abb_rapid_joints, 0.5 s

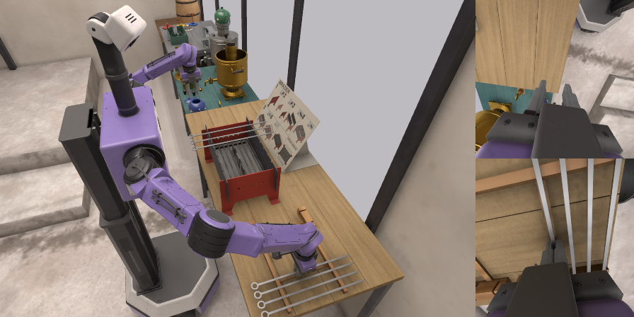R joints 111 66 34 85 -58 -64 27, 482 -483 23, 0 0 -100, 0 -100 0, 6. L joints 138 114 61 125 -35 -149 -16, 324 473 232, 0 0 -100, -100 1 0, 35. Torso joints 736. Base. Camera 163 -889 991, 20 71 -67, 95 -30 -3
T_ROB_R: MoveAbsJ [111.4,65.9,33.8,84.9,-58.4,-64.4,27.5], vmax, fine, tool0;
T_ROB_R: g_MoveTo 5.9;
T_ROB_L: MoveAbsJ [137.9,114.0,61.1,124.6,-34.9,-148.8,-15.7], vmax, fine, tool0;
T_ROB_L: g_MoveTo 34.7;
Set_torso [736.3];
Set_base [0.0,0.0,0.0];

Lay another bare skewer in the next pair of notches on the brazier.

T_ROB_R: MoveAbsJ [123.6,72.0,32.8,97.9,-61.7,-75.7,40.2], vmax, fine, tool0;
T_ROB_R: g_MoveTo 0.0;
T_ROB_L: MoveAbsJ [138.0,114.0,60.9,124.6,-35.0,-148.8,-15.8], vmax, fine, tool0;
